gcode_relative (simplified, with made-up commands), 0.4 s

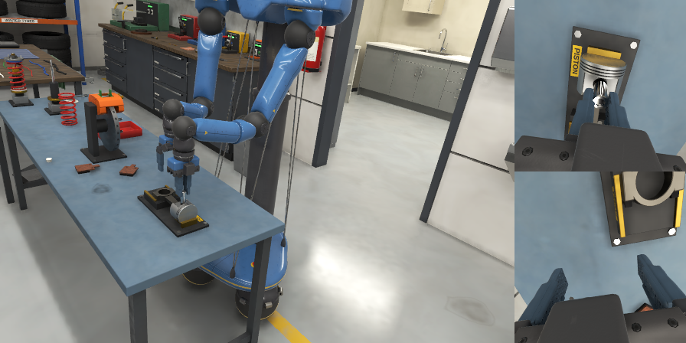R 435 -72 112, 0 0 -100, 97 -26 0, 94. L 573 121 123, 1 1 -100, 97 -25 1, 19. Base. Camera 1404 938 753, -76 -49 -42, -57 81 10

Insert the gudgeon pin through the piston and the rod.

T2 G91 G1 X-0.5 Y-0.5 Z-4.5 A0.3 B0.6 C0.0 S0.2
